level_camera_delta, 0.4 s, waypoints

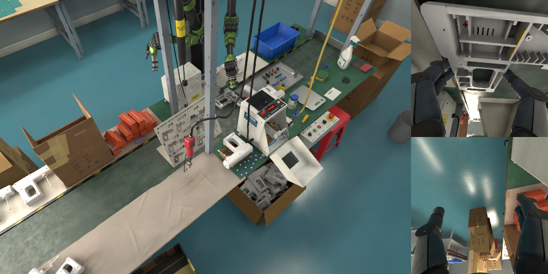R -391 1258 1548, -26 95 -17, 53 0 -85, 126, tips 0 -75 146, 12 74 147, -12 74 147. L 150 1481 1426, -31 92 -24, 64 1 -77, 87, tips 0 50 145, 12 -53 147, -12 -53 147. Base. Camera 2251, 0 81 58, 100 0 0

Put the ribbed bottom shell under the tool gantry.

R500500500500500500500t500500500i500500500m500500500 L509498486500495500485t500471496i500526499m500527498 B500500500
